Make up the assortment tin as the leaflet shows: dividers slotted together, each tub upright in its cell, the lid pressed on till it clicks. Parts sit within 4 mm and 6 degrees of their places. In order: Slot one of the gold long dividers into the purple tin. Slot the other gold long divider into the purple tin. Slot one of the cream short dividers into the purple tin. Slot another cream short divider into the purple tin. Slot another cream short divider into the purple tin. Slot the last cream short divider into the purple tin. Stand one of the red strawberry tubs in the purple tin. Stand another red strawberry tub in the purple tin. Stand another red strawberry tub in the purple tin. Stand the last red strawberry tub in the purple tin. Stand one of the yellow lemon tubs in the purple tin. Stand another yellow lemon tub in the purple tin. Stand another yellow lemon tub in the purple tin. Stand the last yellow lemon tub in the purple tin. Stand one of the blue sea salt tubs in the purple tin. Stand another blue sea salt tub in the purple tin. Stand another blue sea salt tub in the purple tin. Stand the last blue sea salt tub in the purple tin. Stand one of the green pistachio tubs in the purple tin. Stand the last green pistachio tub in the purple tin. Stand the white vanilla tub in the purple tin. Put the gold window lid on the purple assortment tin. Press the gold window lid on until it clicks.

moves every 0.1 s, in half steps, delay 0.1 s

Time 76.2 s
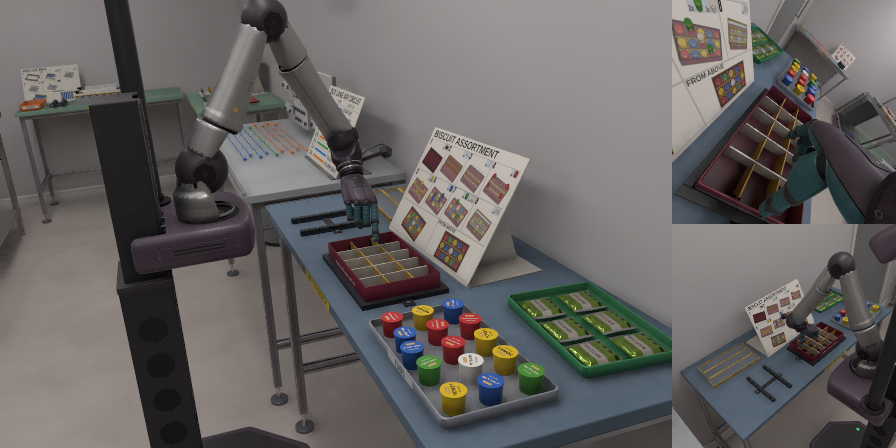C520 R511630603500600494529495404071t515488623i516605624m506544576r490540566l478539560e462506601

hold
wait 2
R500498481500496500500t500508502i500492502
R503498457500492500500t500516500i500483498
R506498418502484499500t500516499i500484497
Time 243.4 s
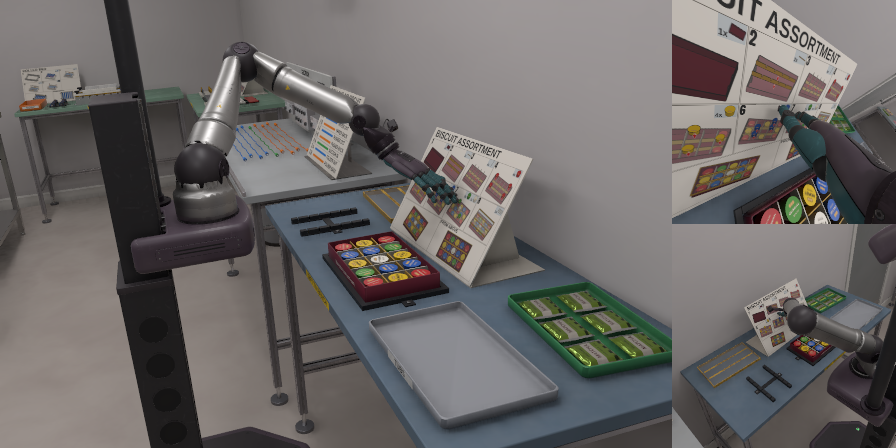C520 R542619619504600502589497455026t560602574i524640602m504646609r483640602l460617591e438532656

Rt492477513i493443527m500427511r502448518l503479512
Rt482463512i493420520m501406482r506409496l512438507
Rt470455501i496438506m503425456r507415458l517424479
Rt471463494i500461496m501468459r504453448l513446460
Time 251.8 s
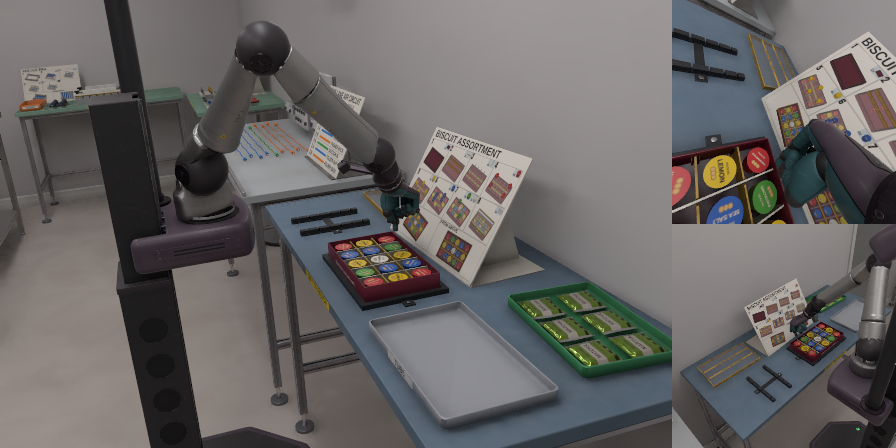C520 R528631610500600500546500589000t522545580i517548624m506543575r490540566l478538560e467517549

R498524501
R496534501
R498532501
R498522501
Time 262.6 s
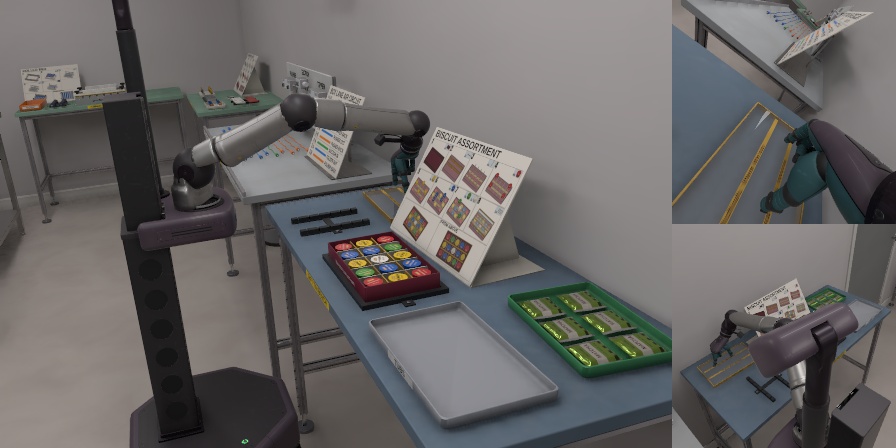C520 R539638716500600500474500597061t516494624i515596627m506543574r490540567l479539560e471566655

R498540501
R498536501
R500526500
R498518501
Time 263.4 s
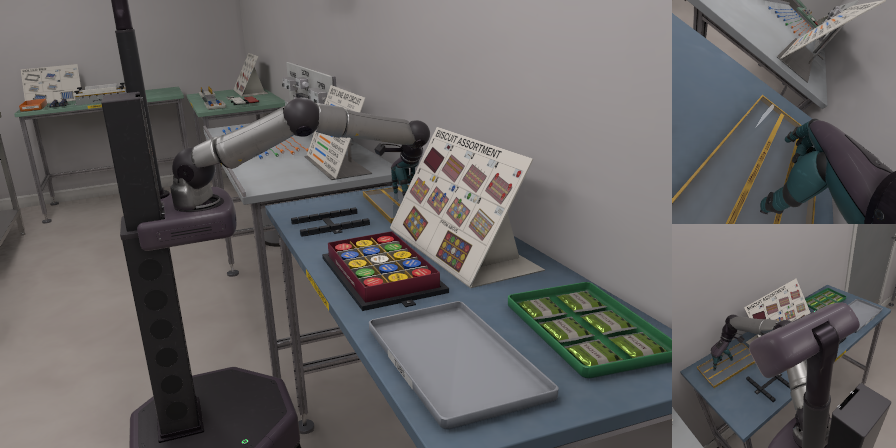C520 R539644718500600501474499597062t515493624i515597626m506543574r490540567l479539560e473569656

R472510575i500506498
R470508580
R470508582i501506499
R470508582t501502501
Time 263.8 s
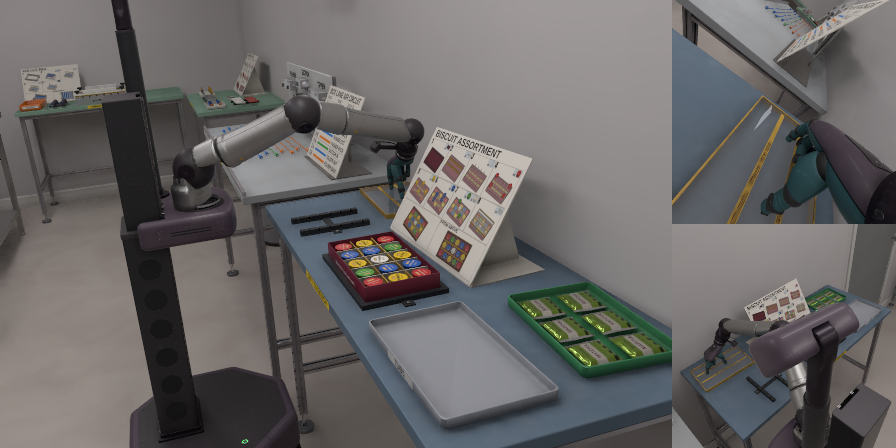C520 R535644730500600500475500597066t514491624i514601625m506543574r490540567l479539560e473567661

R470508582
R469506578i501502500
R475506565t501504501
R480504549
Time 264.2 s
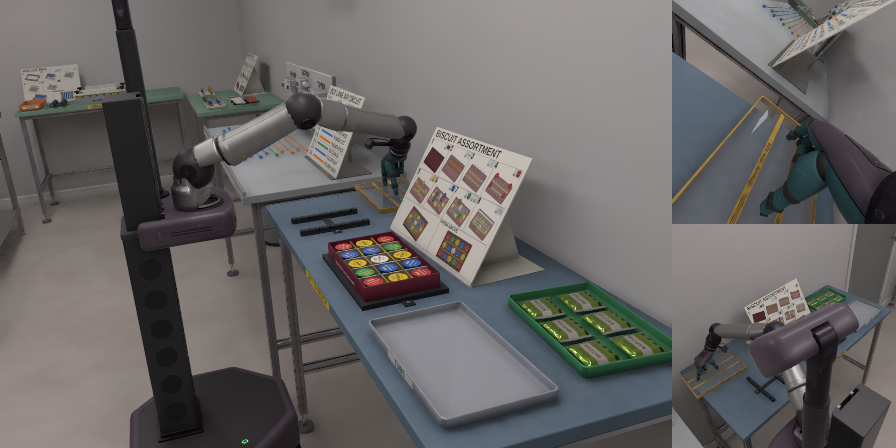C520 R531644742500600500475500597066t515491624i515602625m506543574r490540567l479539560e473566667

R487498530t500506502i500497501r500500499
R490488520502500499500t500511502i500491502m500500497r500500497l500500498
R487478532t500516503i500486503l500500497
R482472552t501518503i501483503m501500497r500500497
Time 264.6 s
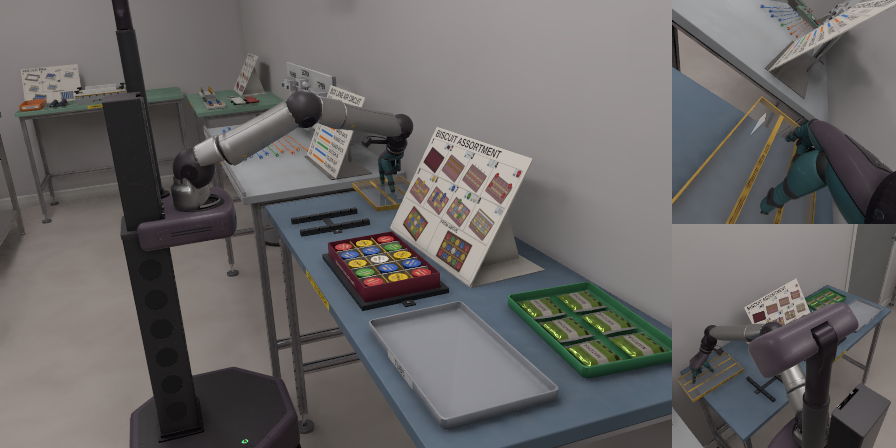C520 R530643746500600500474500597059t515496625i515597626m506543573r490540565l479539559e473566669

R474472580t500511502i500489502m501500497r500500497l501500497
R468476601t500504500i500496500m500500497r500500497
R464482613t500501500i500498500m500500497r500500497l501501498
R464486613t500483497i500518497m500500505r500500505l500500504
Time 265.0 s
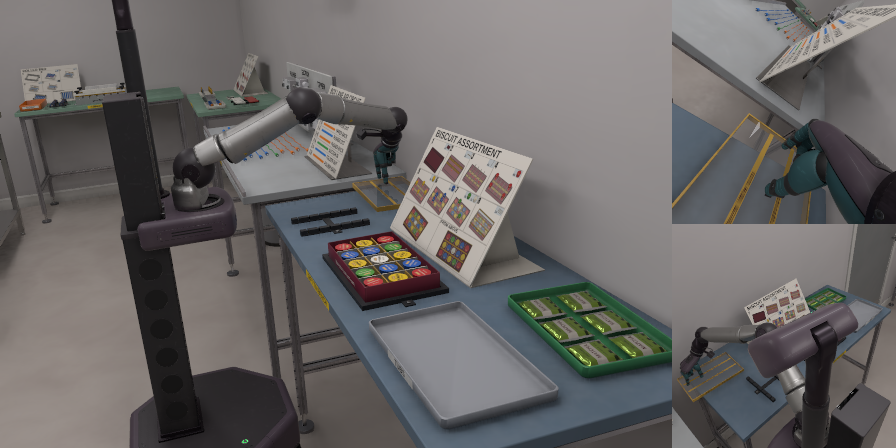C520 R525639761500600500474500597037t515510627i515581629m506543569r490540561l479540555e472564678

R470490594t500490498i500514498m500500505r500500504l500500504
R477492571t500499499i500505499m500500501r500501501l500500501
R486494540t500510501i500493501m500500497r500500497l500500497
Rt500492499i500509498m500500502r500500502l500500501
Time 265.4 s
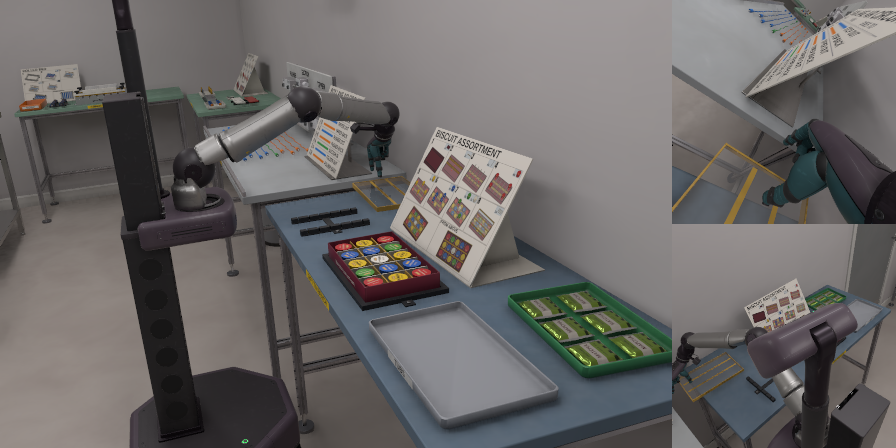C520 R521638774500600500474500597045t515505626i515586628m506543571r490540563l479540557e471565687

Rr500500502l500500502
Rr500500502l500499502
Rr500500501l500500501
Rl500500501
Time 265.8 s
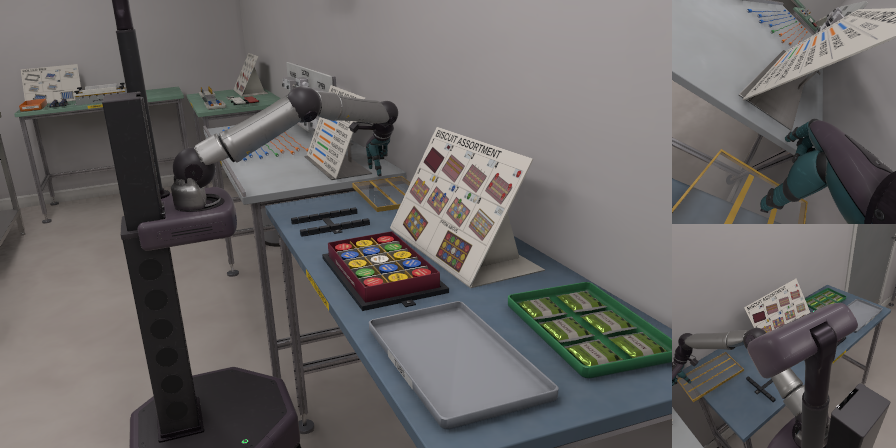C520 R521638775500600500475500597063t515494625i515600626m506543575r490540565l479539559e471565688

Rt505502501i500503499m500500501
Rt533522500i502515494m499500515r500499504l500500502
Rt555551487i506532483m497529545r498509534l500499513
Rt552576468i509538475m497581544r494550554l492521540
Rt517584453i509533475m499602514r493595533l481565537
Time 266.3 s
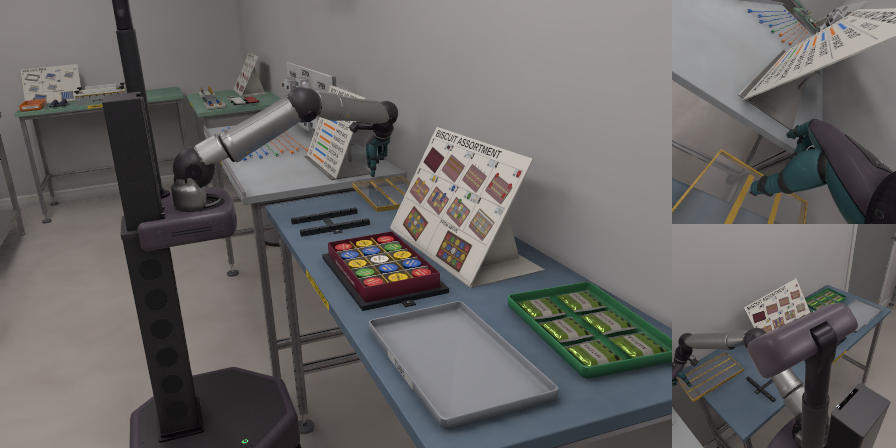C520 R521638775500600500475500597046t561525621i519619618m505554609r490540587l479538568e471565687

Rt488563462i506517484m501577486r494595497l479577514
Rl487559489
Rt489511494i501501499m500507494r499518486l497519490
Rt496502500i499484509m500492505r500501499l500506495
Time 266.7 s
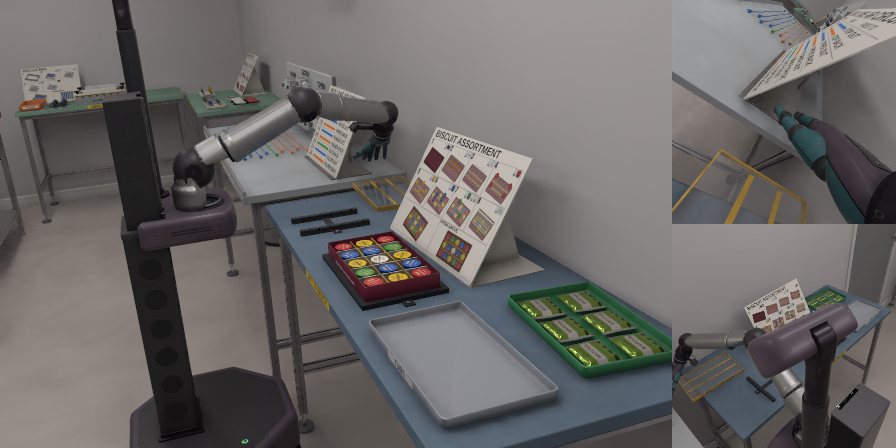C520 R521638775500600500474500597028t562600576i526640601m504647608r482642601l459616592e471565688

Rt502498502i498460512m500468513r502480512l502493504
Rt504495503i497449505m501448507r503455514l505476508
Ri498461496m501450497r504447503l508459503
Rm500471493r502458493l507462495
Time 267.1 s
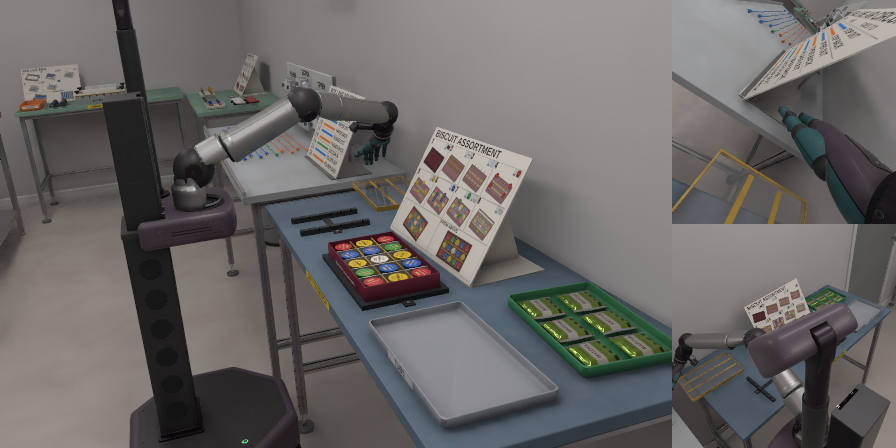C520 R521638775500600500474500597000t563597579i523594611m505604619r485609614l463600599e471565687

Ri500493496r501479492
Ri500496497m500496497
Rl501498498
R497502497503500503500i500493495m500492494r501494495l501495495
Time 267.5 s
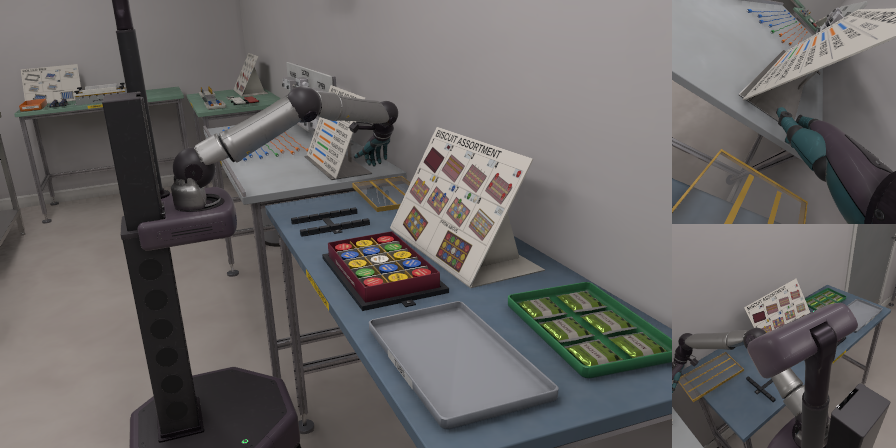C520 R521638775500600500474500597000t564596579i523581605m505585612r487579606l468569592e471565687

R496510495509498508500t499500500i500493495m500493495r501493495l500494495
R492526488519496519500t497501500i500494496m500493496r500494496
R486544484531494530500t496502500i500495497m500494497r500495497l500497498
R482558479540492539500t501499500i500498500m500497500r500498501l500498500
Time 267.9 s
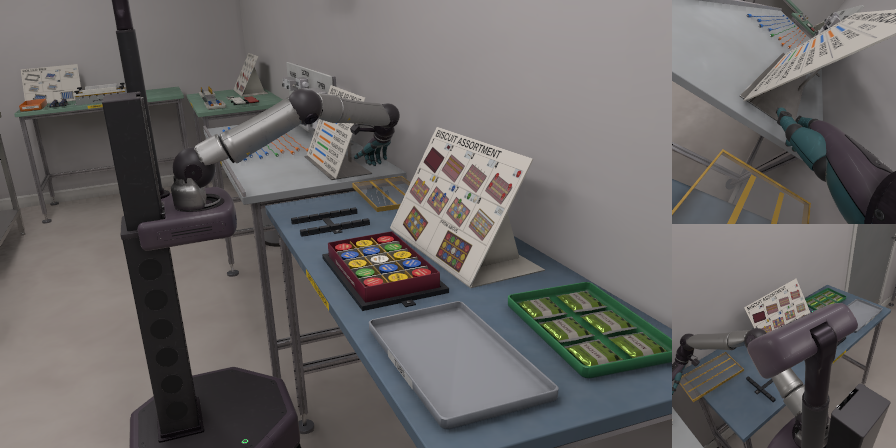C520 R520640775494600506473493596000t562596579i523574600m505577606r487572601l469564587e474571684

R482570477546492544500i500499501m500499501r500499501
R484572478543494540500
R487570481531496530500
R493562485518498517500
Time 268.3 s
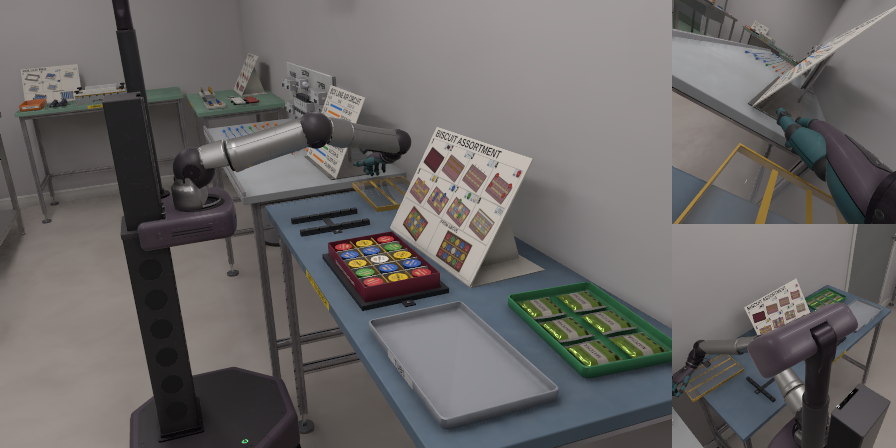C520 R517651772472592527474466590000t564595579i523572601m505575607r487570601l469562587e480589677

R496554489
R497542492
R498532494503500501500
R498520494
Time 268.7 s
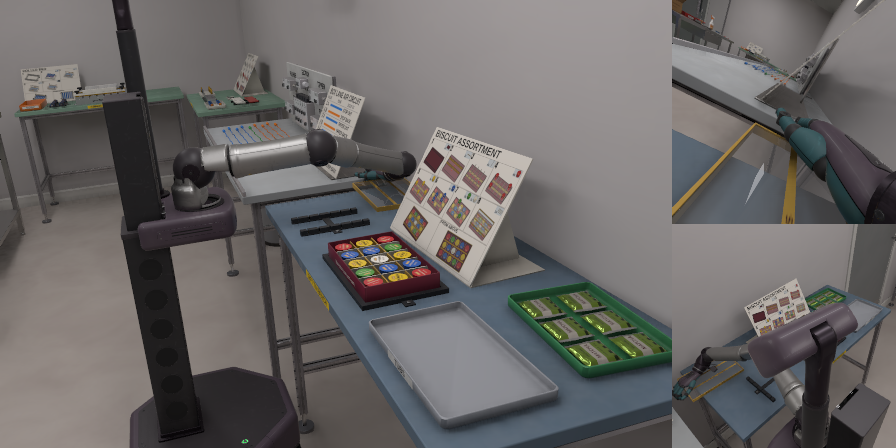C520 R516659771467589532476459588000t564595579i523572601m505575607r487570601l469562587e480596677

R499510496
Rt499501500
hold
Rl501500501
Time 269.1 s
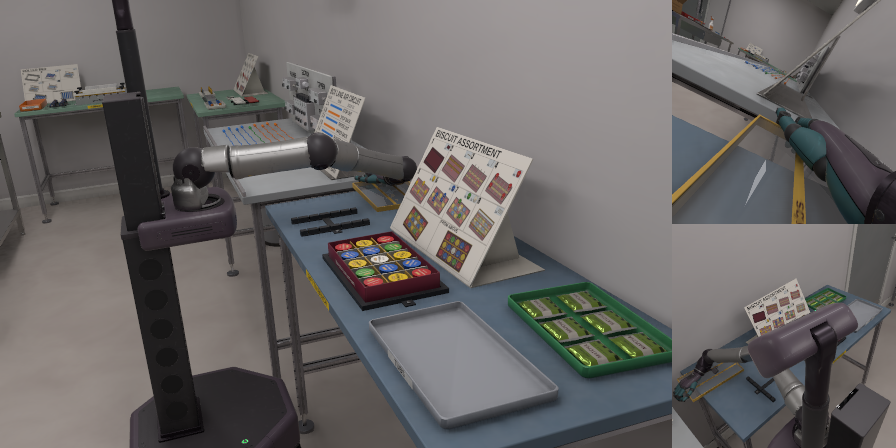C520 R516661770467589533476459588000t564596579i523572601m505575607r487570601l469562587e480597677

Rt500500501
Rt501500501
Ri500489491m500488490r501489491
hold
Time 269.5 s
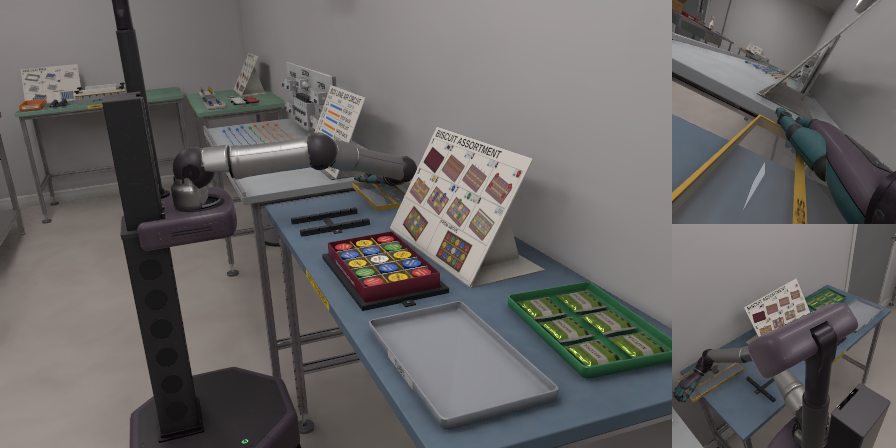C520 R516661770467589533476459588000t565596580i523572601m505574606r487570601l470562588e480597677

Rt499500500i499490491m500489490r500489490
Ri499493490m500492489r500492489
Ri500494490m500493489r500493489
Ri501494490m500493489r500494489
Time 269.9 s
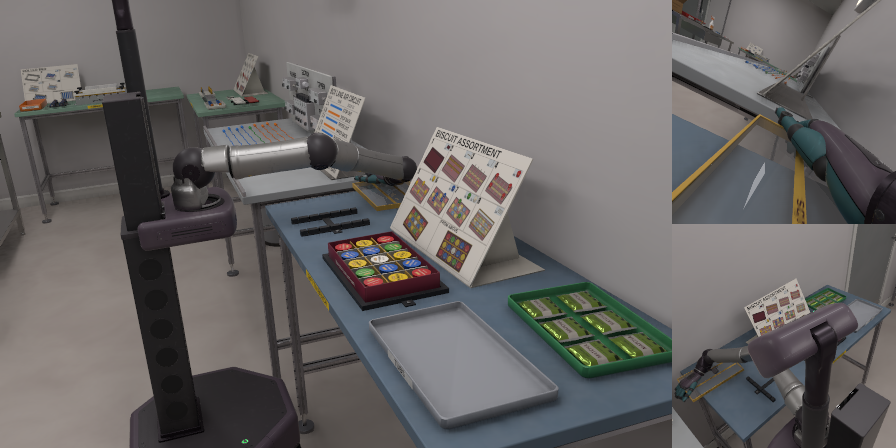C520 R516661770467589533476459588000t564596580i522558587m505559591r488555586l470562588e480597677

Ri500494489m500493488r500494489
R497500499500500500500i500495491m500493488r500494488
Ri500502503m500494488r500495488
Ri500500501m500500501r500500501l500498498
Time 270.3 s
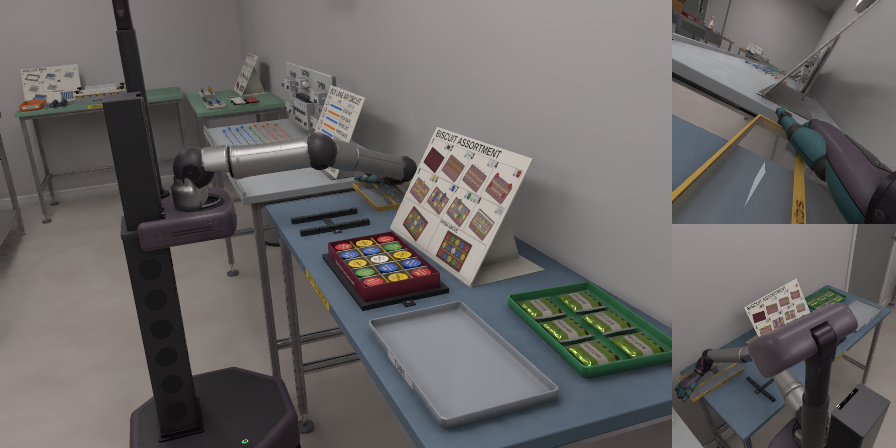C520 R516661770467589532476459588000t564596580i522552575m505551578r488548574l470562588e480597677

Ri500500499m500500499r500501500l500497498
Ri500499498m500500499r500500499l500497498
Ri500499498m500500498r500500498l500497498
Ri500499497m500500497r500500498l500497497
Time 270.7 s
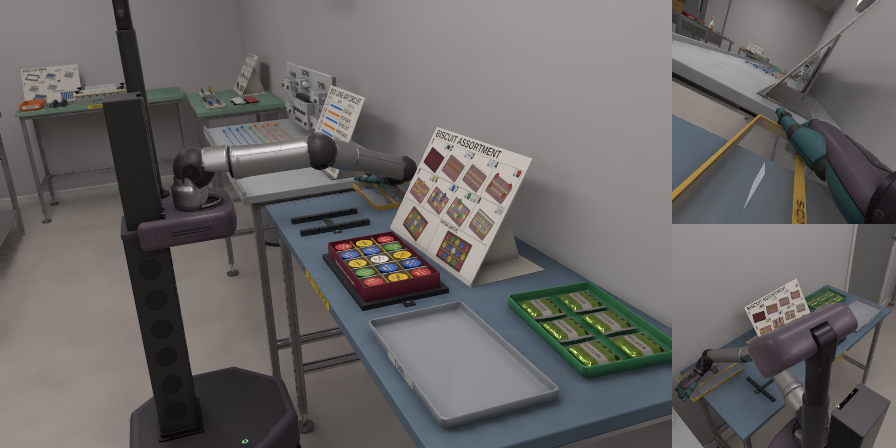C520 R516661770467589532476459588000t564596580i522552576m505549574r488547570l470560586e480597677

Rr500500498l500497497
Ri500499497m500500496r500500497l500497498
Ri501499497m500500497r500500497
Ri501499497m500500497r500500497l500499499
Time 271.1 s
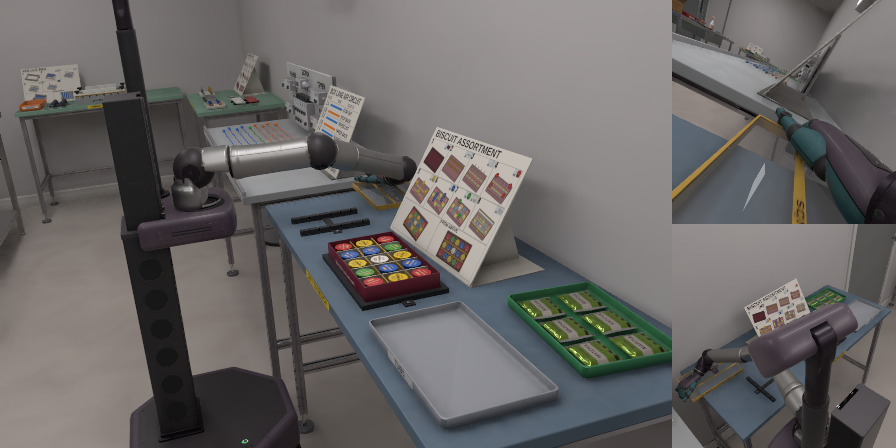C520 R516661770467589532475459588000t564596580i522550573m505550570r488547566l470556582e480597677

R499498498i500500497m500500497r500500497l501499499
R499496498i500500497m500500497
R499492498i500500497m500500497r500500497l500499499
R499488498i500500497m500500497l500499499
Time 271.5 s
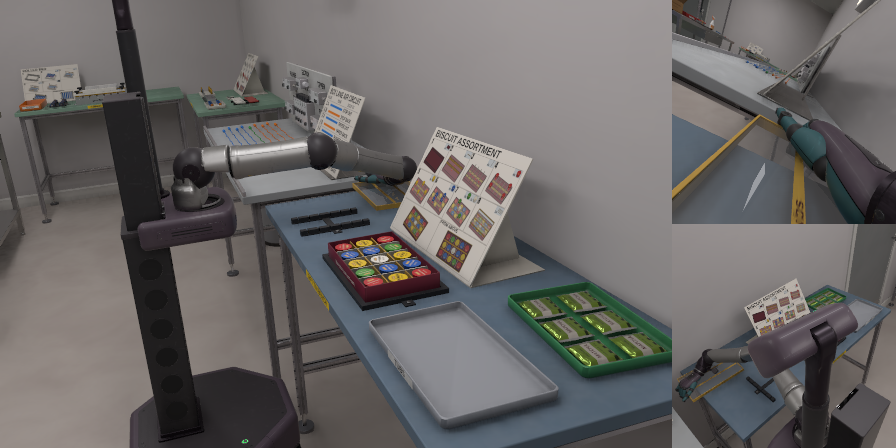C520 R516661770467589532475459588000t564596580i523550569m505550566r488547563l471555581e480597677

R499482496500500500500i500500497m500500497r500500498l500499499
R497470497497500499500t496502499r500500498l500499499
R497462497i500500498m500500498
R499456498i500500498m500500498r500500498l500499499
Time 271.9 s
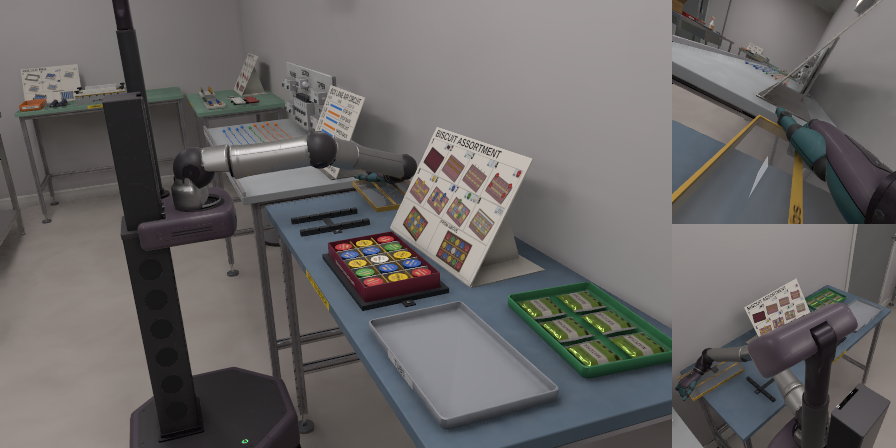C520 R516658770467589532475460588000t562597579i523550566m505549563r488547560l470553580e480594676

R499452498496500499500
R499450498t502499501i500500498m500500498l500499499
R497452497496500499500t504498501r500500498
R499456496m500500498l500499499
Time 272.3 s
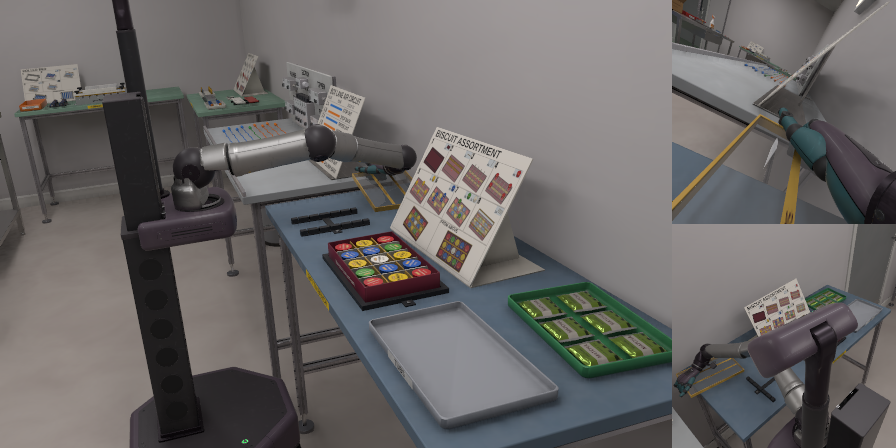C520 R516652770468590530475461589000t561598579i523549565m505548562r488546559l470553579e480590676

R499464496i500500498
R499472498r500500498l500499499
R499482498497500499500i500500499m500500499r499500500l500499498
R499488498l500499498
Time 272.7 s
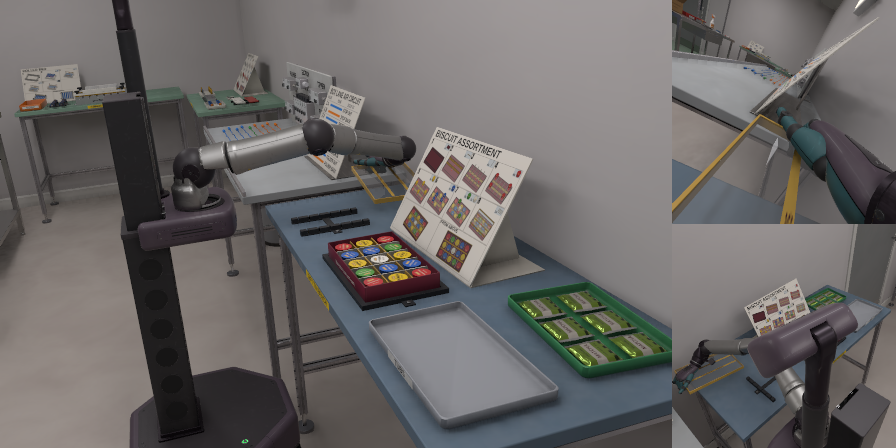C520 R516646770468590529475462589000t564596579i522549565m505548561r488546558l470551578e479586676

Ri500500498r500500499l500499498
Rr500501499l500499498
Ri500500497m500501497r500501498
Rr500501498
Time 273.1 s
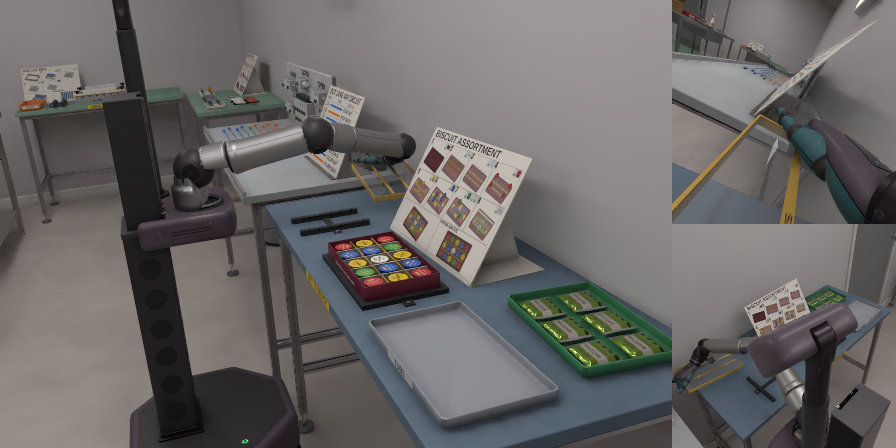C520 R516645770468590528475463589000t564596579i522548564m505548561r487546558l470550575e479585676

Rl500499499
Ri501500497m500501497r500501497l500499499
Rm500501497l500499499
Rl500499499
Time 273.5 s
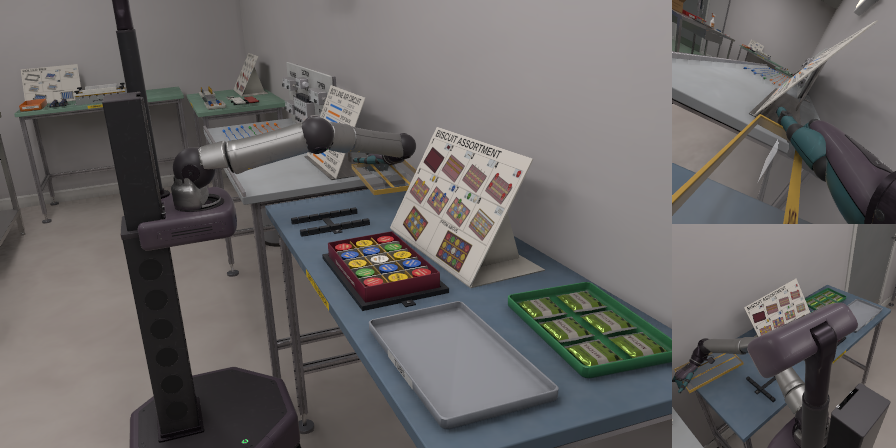C520 R516645770468590528475463589000t564596579i523548563m505547560r488545556l471549574e479585676

Ri500501497m500501497r500501497l500499498
Rm500501497
hold
Ri500501497m500501497r500501497l500499498
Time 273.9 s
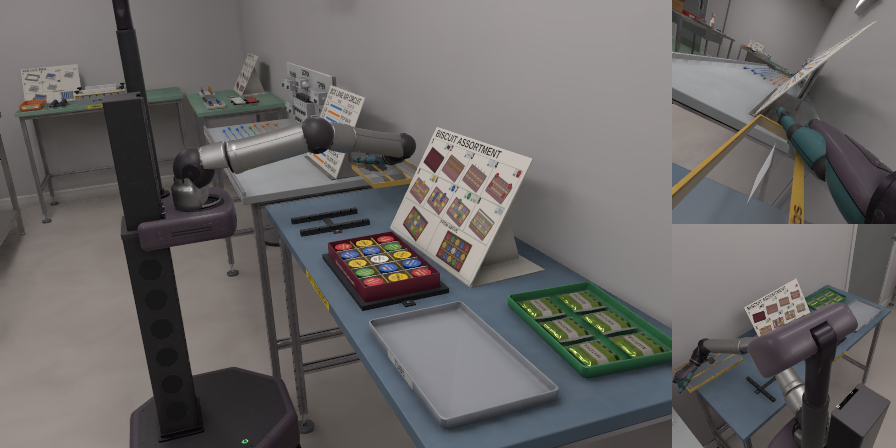C520 R516645770468590529475463589000t564596579i523548561m505547558r488544554l471548572e479585676

hold
R490498495m500501497
R476498491r500501497l500499498
R450498483m500501497
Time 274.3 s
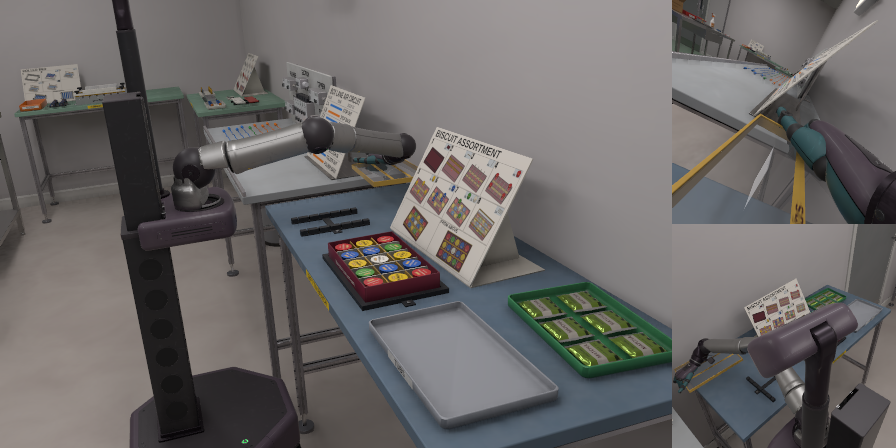C520 R516645770468590528475463589000t564597579i523548561m505547558r488544553l471547570e479584675

R417498473
R389498463i500501497m500501497l500499498e482450409
R370498457e476446403
R362496453e471448406
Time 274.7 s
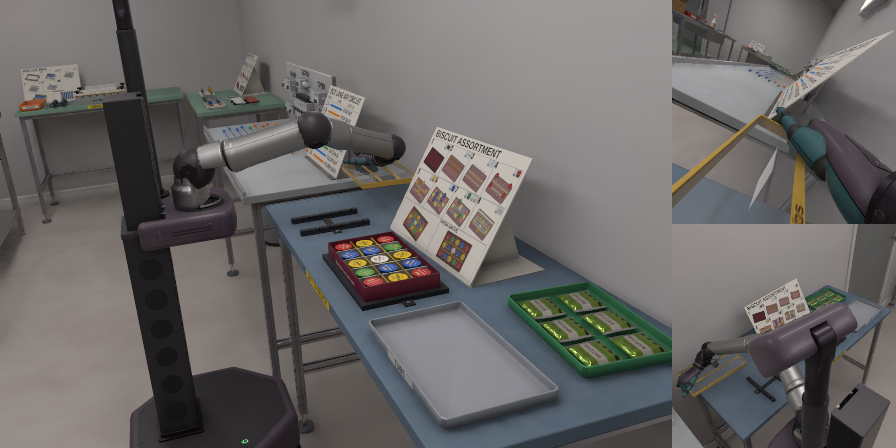C520 R506645766468590528475463590000t564597578i523548561m505546558r488544552l471547569e478579666

R358498453l500500498e465448415
R358498454e464452423
R363498455e465458432
R379498460l500500499e469466445
